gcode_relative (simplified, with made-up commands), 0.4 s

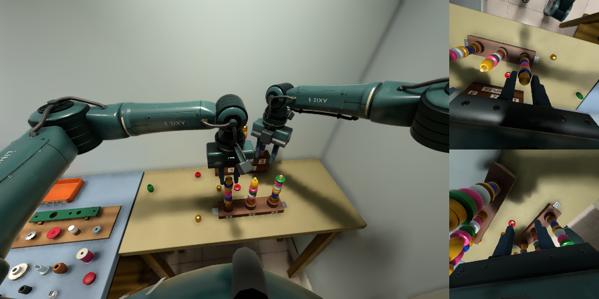R 549 -83 932, -9 5 -99, -49 -87 0, 40. L 424 29 950, 0 0 -100, -21 98 0, 29. Base. Camera 113 9 1329, 75 8 -65, 11 -99 0

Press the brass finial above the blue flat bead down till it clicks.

T2 G91 G1 X-0.1 Y-0.2 Z17.4
